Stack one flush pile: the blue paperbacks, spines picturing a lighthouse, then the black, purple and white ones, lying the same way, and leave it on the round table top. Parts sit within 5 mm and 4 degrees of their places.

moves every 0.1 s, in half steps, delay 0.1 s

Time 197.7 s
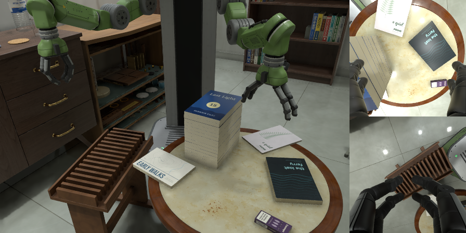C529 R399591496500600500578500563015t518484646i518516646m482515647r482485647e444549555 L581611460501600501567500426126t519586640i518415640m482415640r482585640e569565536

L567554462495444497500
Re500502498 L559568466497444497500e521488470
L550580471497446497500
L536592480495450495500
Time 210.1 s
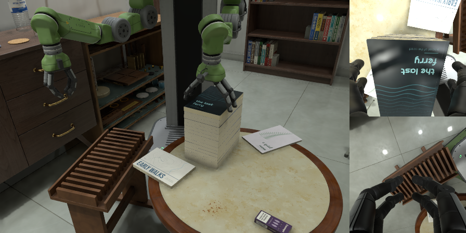C529 R399604496500600500578500563015t518484646i518516646m482515647r482485647e444562555 L533610477499600505416496555126t519585640i518416640m482415640r482585640e557560547

L555478473500528500500t500501500i500500501m500501501r500499501
L568496466500544502500t500493503i500512505m500512505r500488505
L570508466500552502500t500504499i500493497m500493497r500508497
L568512466500556502500
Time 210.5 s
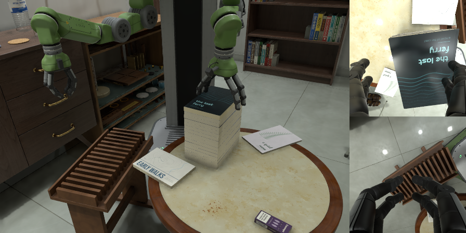C529 R399604496500600500578500563015t518484646i518516646m482515647r482485647e444562555 L546606471499600506433495574126t519578643i518425645m482425645r482574645e560560541

L564514469498556500500
L563516471498556500500i500497498
L561516478498556500500
L560516483498556500500
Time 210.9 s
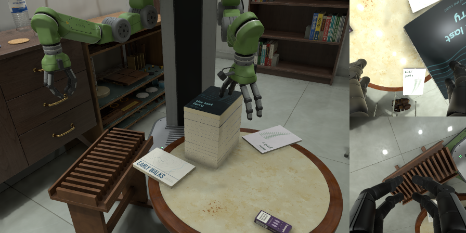C529 R399604496500600500578500563015t518484646i518516646m482515647r482485647e444562555 L558609465500600506465494594126t519582642i518418642m482419642r482582642e563563536

L559516489498556500500
L559514497500556500500
L557514506500556502500
L555516513499556502500
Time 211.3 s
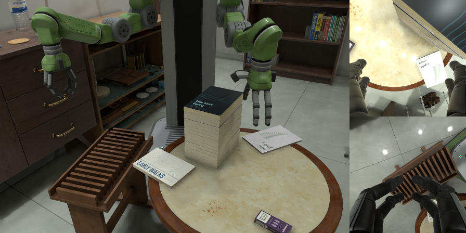C529 R399604496500600500578500563015t518484646i518516646m482515647r482485647e444562555 L571613462501600506507494600126t519582642i518418642m482418642r482582642e567567534

L553516521498556500500
L548514527500556500500
L545512532500556500500e509510527
L543514539500556500500
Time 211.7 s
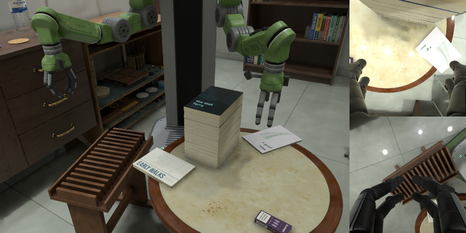C529 R399604496500600500578500563015t518484646i518516646m482515647r482485647e444561555 L584616467502600504553495585126t519582642i518418642m482418642r482582642e570573539

L538512542500556502500
L536512542500556502500
L534510545500556500500e502516532
L533510547502556500500e501514535
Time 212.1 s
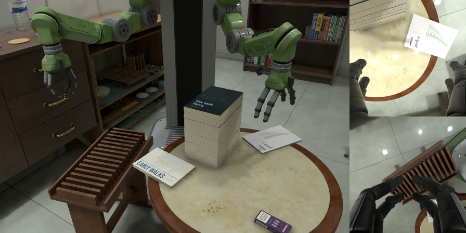C529 R399604496500600500578500563015t518484646i518516646m482515647r482485647e444561555 L591619475502600503580496559126t519582642i518418642m482418642r482582642e571576545

L533510547500556502500e498510533
L533512547500556502500e498510533
L533512547500556500500
L533514547502556500500
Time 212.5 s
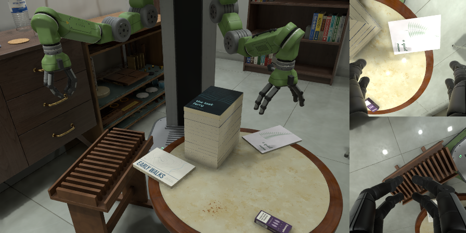C529 R399604496500600500578500563015t518484646i518516646m482515647r482485647e444561555 L598621485502600502598497520126t519582642i518418642m482418642r482582642e571579553

L535518547502556501500
L535522547500556502500
L532528543500556500500
L529536542500556500500
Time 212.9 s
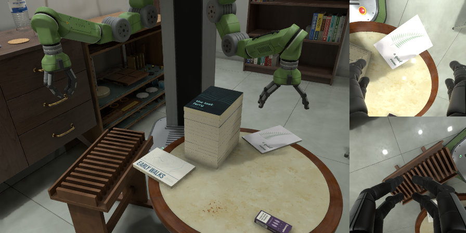C529 R399604496500600500578500563015t518484646i518516646m482515647r482485647e444561555 L606625495502600501597498478126t519582642i518418642m482418642r482582642e570584560

L526546539500556502500
L524552535500556502500
L520560528500556500500
L516568521500556500500
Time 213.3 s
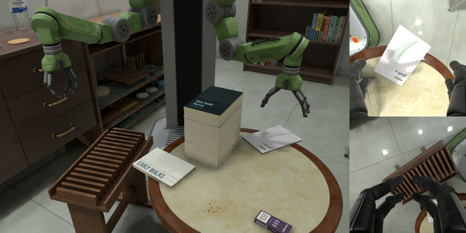C529 R399604496500600500578500563015t518484646i518516646m482515647r482485647e444561555 L612635503501600501579500439126t519582642i518418642m482418642r482582642e568590565

L510574514500554500500
L504576509500550500500
L501570504500536500500
L500558502498522499500
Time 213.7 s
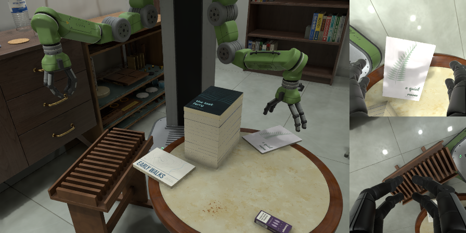C529 R399604496500600500578500563015t518484646i518516646m482515647r482485647e444561555 L614653507500600501546501411126t519582642i518418642m482418642r482582642e567594567

L500534500498510499500
hold
hold
L500498502
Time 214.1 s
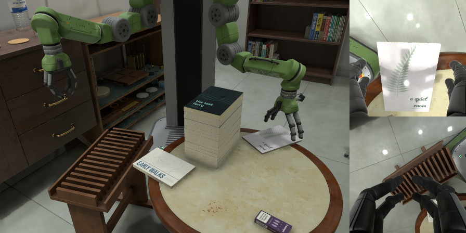C529 R399604496500600500578500563015t518484646i518516646m482515647r482485647e444561555 L614660507500600501540500408126t519582642i518418642m482418642r482582642e567595567

L500502502
L502514501
L504526499
L506528500
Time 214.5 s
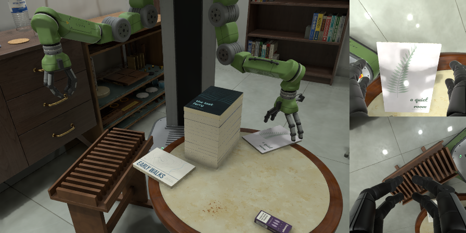C529 R399604496500600500578500563015t518484646i518516646m482515647r482485647e444561555 L614662507500600500540500408126t519582642i518418642m482418642r482582642e567595567

L504524501
L502516501
L502510501
hold
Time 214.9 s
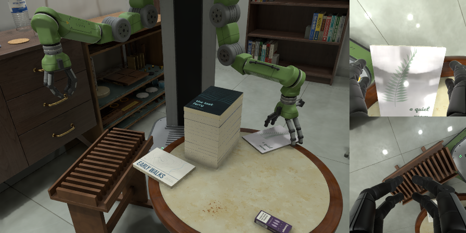C529 R399604496500600500578500563015t518484646i518516646m482515647r482485647e444561555 L615666507500600500540500408126t519582642i518418642m482418642r482582642e567596566

hold
hold
L500500500t500492505i500504503m500504503r500494504
Li500509505m500510505r500489505
Li500510504m500511504r500489504
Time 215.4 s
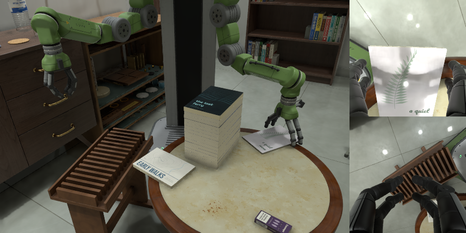C529 R399604496500600500578500563015t518484646i518516646m482515647r482485647e444561555 L615667507500600500540500408126t519579645i518420643m482419643r482580644e567596566

Lt500496501i500505503m500505503r500494502
Li500503501m500497499
hold
Lt500501499i500505502m500506502r500495502
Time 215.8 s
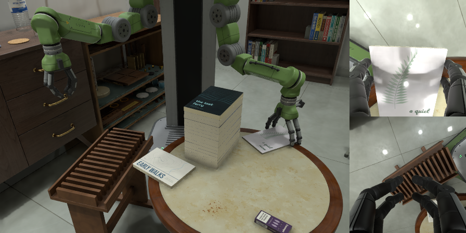C529 R399604496500600500578500563015t518484646i518516646m482515647r482485647e444561555 L615667507500600500540500408126t519574647i518426646m482424645r482573646e567596566

Lt500496501i500512504m500514505r500488504
Lt500492503i500518506m500520506r500482505
Lt500490503i500519505m500519505r500480505
L502500501498498500500r500479505
L509500502498492500500
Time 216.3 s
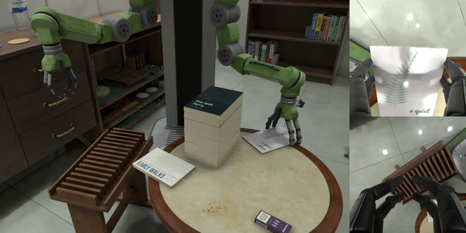C529 R399604496500600500578500563015t518484646i518516646m482515647r482485647e444561555 L615667507500600500540500408126t519573647i518428647m482428647r482573646e567596566

L515500502500484500500
L519500501500476500500r500480505
L521500503500472500500
L523500502500470498500
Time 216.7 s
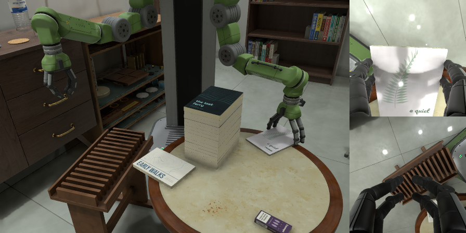C529 R399604496500600500578500563015t518484646i518516646m482515647r482485647e444561555 L618667507500600500553500415126t519573647i518428647m482428647r482572646e568595565

L521502501500474498500
L517500502498480500500
L511500503498488500500t500496502i500509503m500509503r500490503
Lt500501500i500499500m500499500r500499500
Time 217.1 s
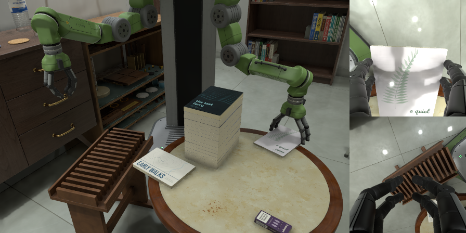C529 R399604496500600500578500563015t518484646i518516646m482515647r482485647e444561555 L623667507500600500567500426126t519573647i518428647m482428647r482573646e571595563

Lr500501500
Lt500501500i500499500m500499500r500502500
Lt500502499i500499499m500499499r500502500
Lt500503499i500498499m500498499r500502499
Lt500507496i500493496m500493496r500507496
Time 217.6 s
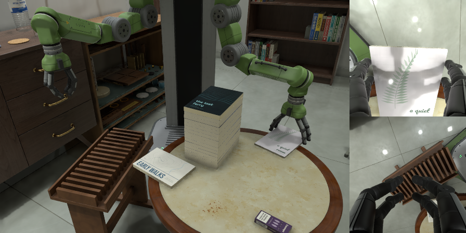C529 R399604496500600500578500563015t518484646i518516646m482515647r482485647e444561555 L623667507500600500567500426126t519576646i518426646m482425646r482575646e571595563

Li500493496
hold
hold
hold
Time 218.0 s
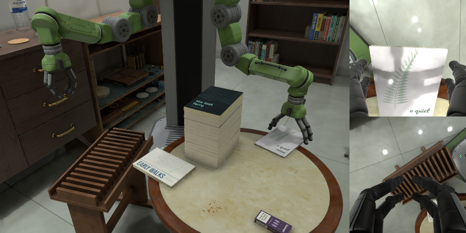C529 R399604496500600500578500563015t518484646i518516646m482515647r482485647e444561555 L623667507500600500567500426126t519582642i518418642m482418642r482582642e570595564

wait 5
L502502500
L501504498502502500500
L502504500
L502502500
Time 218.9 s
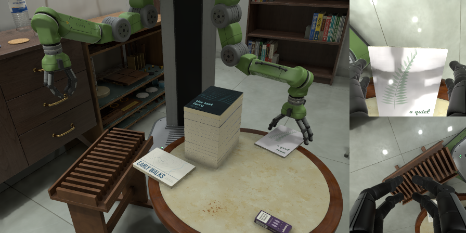C529 R399604496500600500578500563015t518484646i518516646m482515647r482485647e444561555 L623668507500600501567500425126t519582642i518418642m482418642r482582642e571595563

hold
L500500500
Lt500495503i500502502m500503502r500496502
Lt500489504i500508504m500509504r500491504
Lt500486504i500512504m500512504r500488504
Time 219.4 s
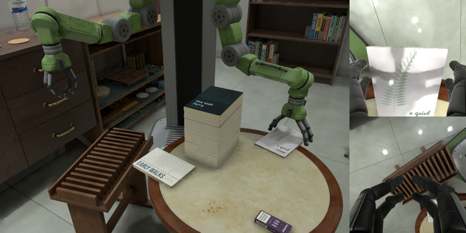C529 R399604496500600500578500563015t518484646i518516646m482515647r482485647e444561555 L623668507500600501567500425126t519581643i518418642m482419642r482582642e571595563

Li500513503m500512503r500489503
Lt500501500i500502501m500497499r500492502
Lt500503499i500511504m500511504r500490503
Lt500492503i500527507m500528507r500474506
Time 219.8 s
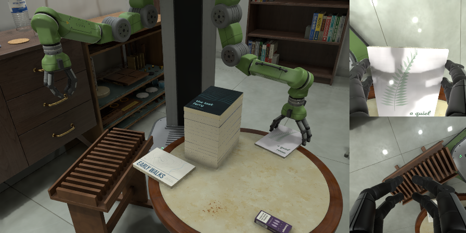C529 R399604496500600500578500563015t518484646i518516646m482515647r482485647e444561555 L623668507500600501567500425126t519573646i518425645m482424645r482572645e571595563

Lt500480505i500545506m500545506r500457505
Lt500476505i500546504m500547504r500451504
L500496500i500544504m500545504
L500490500m500544504
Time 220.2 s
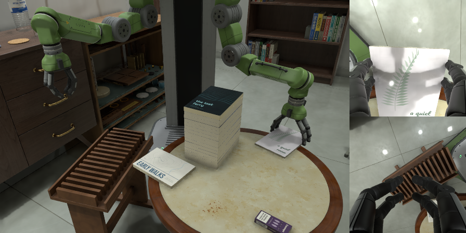C529 R399604496500600500578500563015t518484646i518516646m482515647r482485647e444561555 L623668507500600501567500425126t519574646i518430647m482429647r482573645e571595563

L500480502r500452505
L500470502
L500458502
L500454500
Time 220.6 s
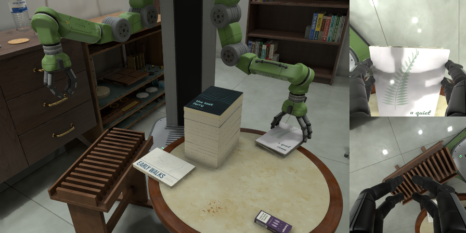C529 R399604496500600500578500563015t518484646i518516646m482515647r482485647e444561555 L623663507501600500567500425126t519573646i518430647m482429647r482573646e571595563

L500458502500500502500
L500464502
L500478500
hold
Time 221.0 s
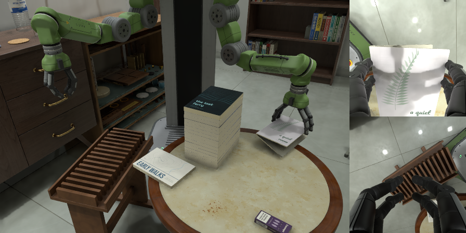C529 R399604496500600500578500563015t518484646i518516646m482515647r482485647e444561555 L623654507500600501567500425126t519573646i518430647m482429647r482573646e571594563

hold
Li500543504r500451504
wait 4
L500500500
hold
hold
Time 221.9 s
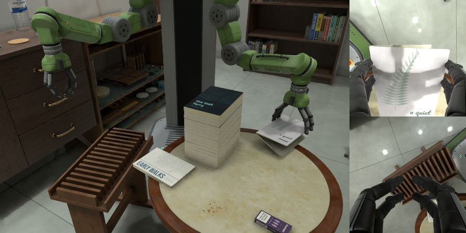C529 R399604496500600500578500563015t518484646i518516646m482515647r482485647e444561555 L623654507500600501567501425126t519573646i518429647m482429647r482573646e571594563

hold
L500512502
L500528502
L499540502
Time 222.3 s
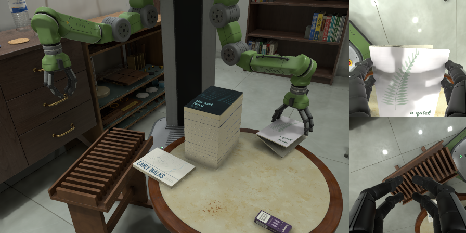C529 R399604496500600500578500563015t518484646i518516646m482515647r482485647e444561555 L623658507500600501567501425126t519573646i518429647m482429647r482573646e571594563

L499544502
L500538500498500500500
L500532500
L499522502
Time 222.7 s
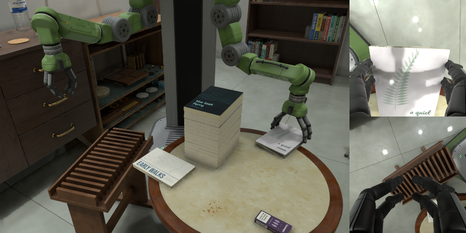C529 R399604496500600500578500563015t518484646i518516646m482515647r482485647e444561555 L623667507499600501567501426126t519573646i518429647m482429647r482573646e571595563

L500510500t500482505i500532505m500532505r500462506
L500504500t500494502i500511503m500511503r500487504
Lt500501500i500499500m500499500r500501500
Lt500501500i500499500m500499500r500501500
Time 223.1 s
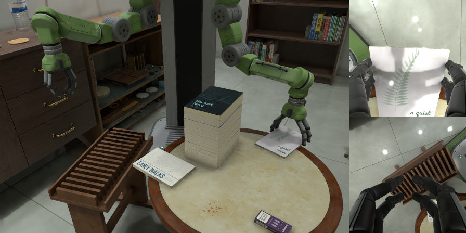C529 R399604496500600500578500563015t518484646i518516646m482515647r482485647e444561555 L623668507500600500567500425126t519574645i518429647m482428646r482574645e571595563

Lt500502500i500499500m500499500r500501500
Lt500502500i500499500m500499500r500502500
Lt500504498i500495498m500495498r500505498
Lt500506496i500491495m500491495r500508496
Lt500505497i500493496m500493496r500505497
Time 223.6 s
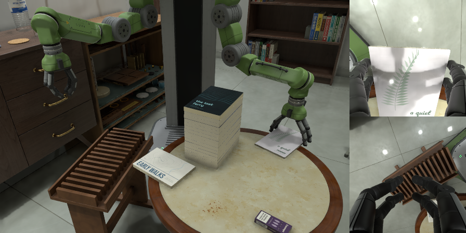C529 R399604496500600500578500563015t518484646i518516646m482515647r482485647e444561555 L623668507499600500567501425126t519579644i518424645m482424645r482578644e571595562

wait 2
Lt500499500i500499500
L500500502
L500502502
L500504502
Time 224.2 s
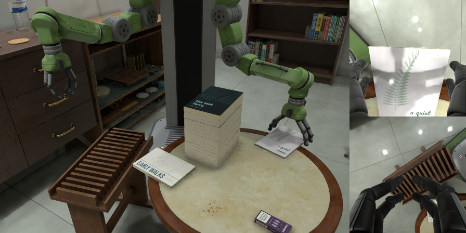C529 R399604496500600500578500563015t518484646i518516646m482515647r482485647e444561555 L623668507499600500567501425126t519582642i518418642m482418642r482582642e571595563

L500502500
hold
Lt500498502i500504502m500501501r500497502
Lt500492505i500510505m500507505r500492505
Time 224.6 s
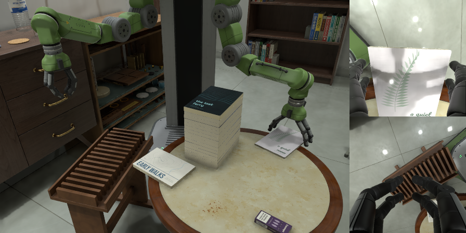C529 R399604496500600500578500563015t518484646i518516646m482515647r482485647e444561555 L623669507499600500567501426126t519582642i518418642m482418642r482582642e571595562

Lt500489505i500513505m500511505r500488505
Lt500489503i500512503m500512504r500487503
Lt500498500i500501500m500504501r500497501
Lt500495502i500514505m500514505r500486505
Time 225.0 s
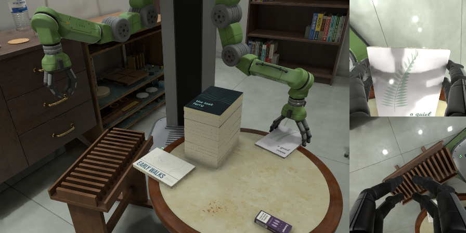C529 R399604496500600500578500563015t518484646i518516646m482515647r482485647e444561555 L623669507499600500567501426126t519573646i518426645m482426645r482574645e571595562

Lt500484504i500532507m500531507r500470507
Lt500475505i500544506m500543506r500457506
hold
L500496502i500541505
L500490502
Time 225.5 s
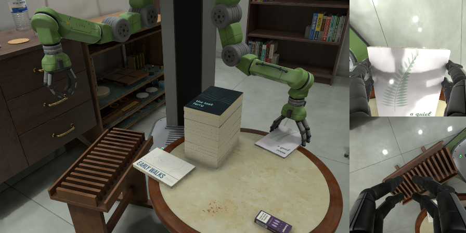C529 R399604496500600500578500563015t518484646i518516646m482515647r482485647e444561555 L623669507499600500567501425126t519573646i518428647m482428647r482572646e571595562

L500480500
L500470500
L500458500
L500454502
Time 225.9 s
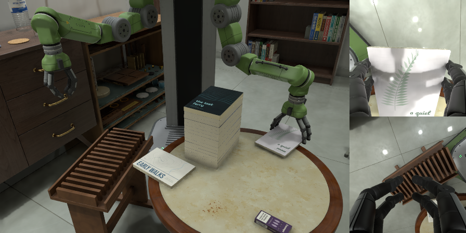C529 R399604496500600500578500563015t518484646i518516646m482515647r482485647e444561555 L623665507500600500567500425126t519573646i518428647m482428647r482572646e571595563

L500456502
L500464502
L500480500
L502492500
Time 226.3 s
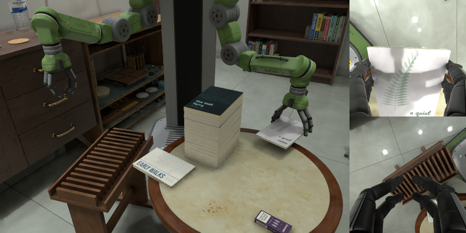C529 R399604496500600500578500563015t518484646i518516646m482515647r482485647e444561555 L623656507500600500567500426126t519573646i518428647m482428647r482572646e570594563

hold
hold
R500498502
R500490502e500492500 L499490502e498498500
